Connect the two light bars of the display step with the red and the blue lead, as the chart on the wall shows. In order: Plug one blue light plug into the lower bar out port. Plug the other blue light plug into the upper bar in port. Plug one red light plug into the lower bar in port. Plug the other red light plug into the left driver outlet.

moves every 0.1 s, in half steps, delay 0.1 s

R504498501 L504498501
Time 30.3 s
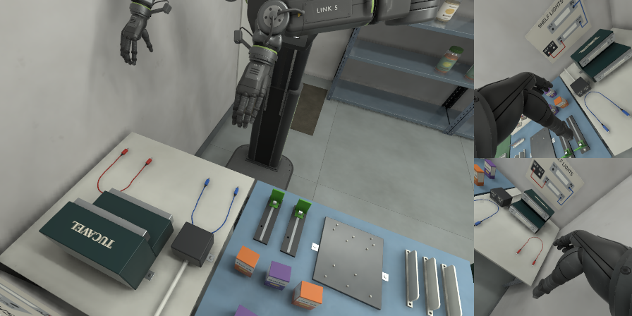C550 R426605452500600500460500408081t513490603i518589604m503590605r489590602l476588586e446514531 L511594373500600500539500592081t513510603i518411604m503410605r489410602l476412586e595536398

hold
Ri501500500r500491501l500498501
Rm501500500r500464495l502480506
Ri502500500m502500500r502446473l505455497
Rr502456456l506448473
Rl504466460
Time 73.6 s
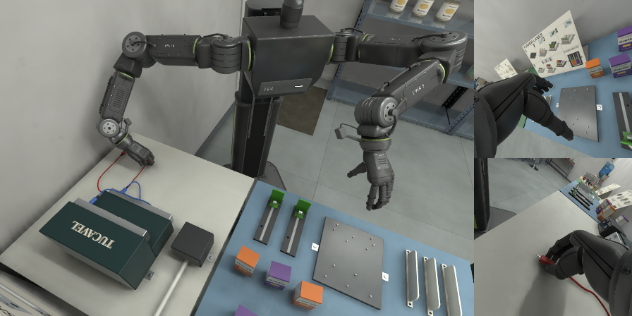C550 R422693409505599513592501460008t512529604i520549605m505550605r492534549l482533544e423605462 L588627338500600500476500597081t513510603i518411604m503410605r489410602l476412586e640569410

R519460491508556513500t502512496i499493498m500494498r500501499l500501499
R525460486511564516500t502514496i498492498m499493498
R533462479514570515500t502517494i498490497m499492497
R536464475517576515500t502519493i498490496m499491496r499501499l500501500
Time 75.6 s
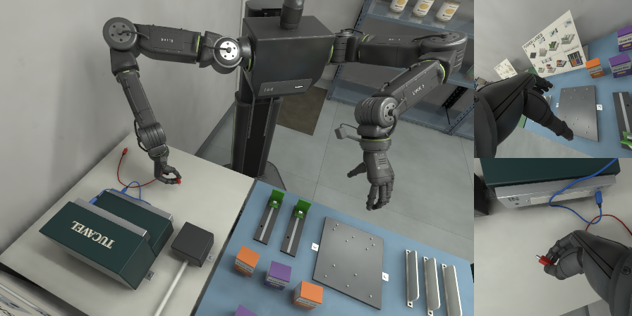C550 R458681379569573504429568482008t512529604i520548605m506550605r491536547l482535543e421586436 L588627338500600500476500597081t513510603i518411604m503410605r489410602l476412586e640569410

R521516468498574479500t502516495i498491497m499492497r500501500
R514516471497568480500t502513496i499493498m500494498
R506516475495556484500t502511497i499494498m500495498
R501514478497544488500t502508497i500495498m500496498
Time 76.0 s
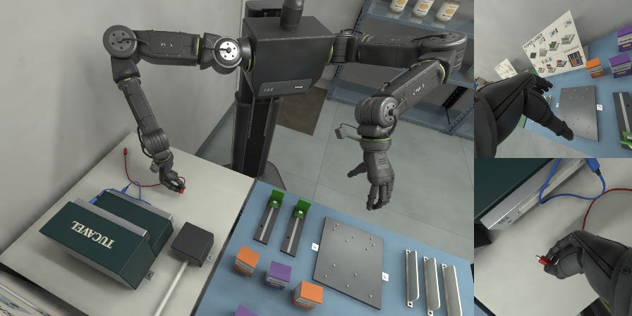C550 R462684371572563471438577513007t512529604i519548606m505549605r491536547l482535543e421589433 L588627338500600500476500597081t513510603i518411604m503410605r489410602l476412586e640569410

R500510487498528493500t501504499i500497499m500498499
Rm500499499r500499501l500499501
R500500500498504499500r500499502l500499502
Rr500499503
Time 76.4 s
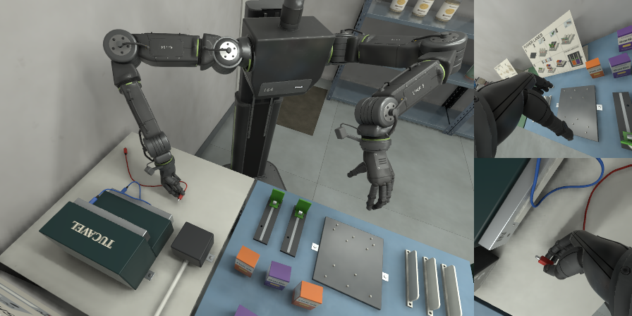C550 R461686368568558456446581524009t512528605i520548606m505550605r491536547l482535543e421591431 L588627338500600500476500597081t513510603i518411604m503410605r489410602l476412586e640569410

hold
R500498500
R494498488l501499501
R485500469
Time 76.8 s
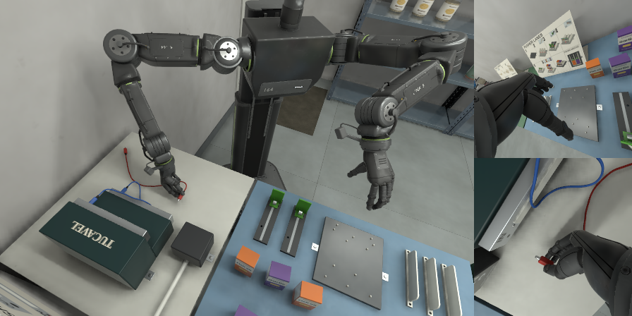C550 R461686368568558455447581524009t512528605i520548606m505550605r492535550l482534545e421591431 L588627338500600500476500597081t513510603i518411604m503410605r489410602l476412586e640569410

R478502459
R476502455
R480500460
R485498467
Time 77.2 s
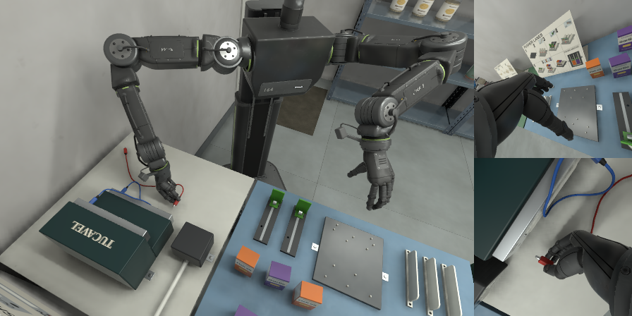C550 R458687361568558455447581524009t512528605i520548606m505550605r492535551l482533546e422593429 L588627338500600500476500597081t513510603i518411604m503410605r489410602l476412586e640569410

R489498474
R491498481
R494498488
R496498492
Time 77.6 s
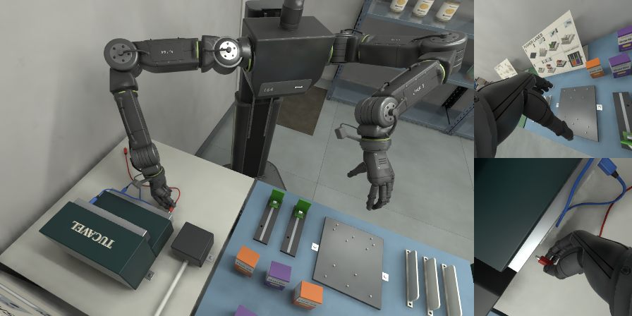C550 R455687356568558455447581524009t512528605i520548606m505550605r492535551l482533546e422595426 L588627338500600500476500597081t513510603i518411604m503410605r489410602l476412586e640569410

R498498493
hold
R500498497
R500498500
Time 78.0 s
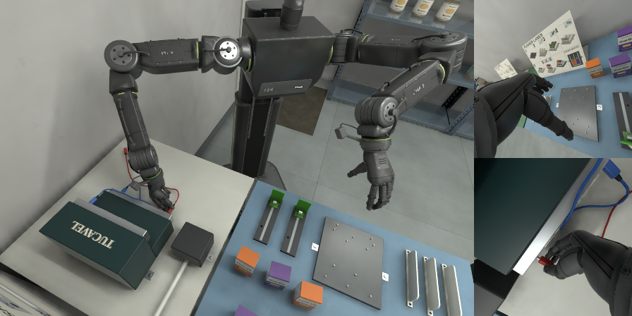C550 R454687354568558455447581523009t512528605i520548606m505550605r492535551l482533546e422596426 L588627338500600500476500597081t513510603i518411604m503410605r489410602l476412586e640569410

hold
hold
R503496500t503508498i499496498m500497499
R504494498t504516495i498492497m499493497
R505492496t505526489i497487495m499488495r500500499
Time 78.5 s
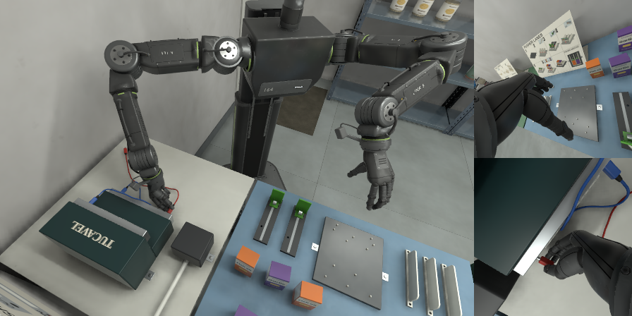C550 R454687354568558455447581523009t512528605i520548606m505550605r492535551l482533546e422596425 L588627338500600500476500597081t513510603i518411604m503410605r489410602l476412586e640569410

R505492494t506533483i497482492m499485492r500500498l500501499
R503494492t506535480i497480490m499483491l500501498
R502496491t506536478i498478489m499483490r500501498
R500498490m498484491r500501498
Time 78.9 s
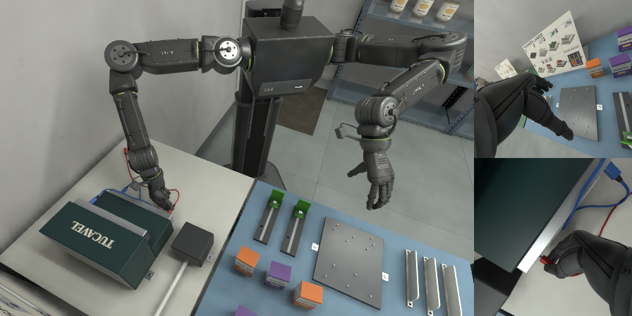C550 R455686353568558455447581523006t513530604i516549605m506548604r492535549l482534545e423596425 L588627338500600500476500597081t513510603i518411604m503410605r489410602l476412586e640569410

R500498490l500501499
hold
hold
R500498490
